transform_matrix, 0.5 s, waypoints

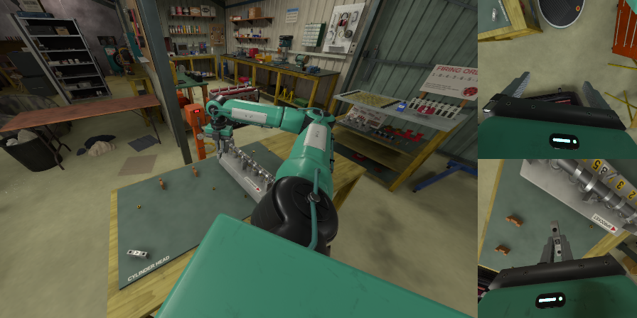R 422 -605 230, 0 0 -100, -99 -17 0, 13. L 378 296 573, -1 0 -100, -57 82 1, 110. Base. Head -66 38. Camera 89 -80 663, 32 -71 -62, -91 -41 0
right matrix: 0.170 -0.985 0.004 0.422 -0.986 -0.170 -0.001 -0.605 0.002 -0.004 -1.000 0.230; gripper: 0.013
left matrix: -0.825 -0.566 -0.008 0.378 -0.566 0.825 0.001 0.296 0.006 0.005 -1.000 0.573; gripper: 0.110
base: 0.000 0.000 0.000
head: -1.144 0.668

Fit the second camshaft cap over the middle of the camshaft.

right matrix: -0.403 -0.915 0.000 0.336 -0.915 0.403 0.003 -0.686 -0.002 0.001 -1.000 0.244; gripper: 0.000
left matrix: -0.825 -0.566 -0.007 0.378 -0.566 0.825 0.001 0.296 0.005 0.005 -1.000 0.574
head: -1.142 0.668
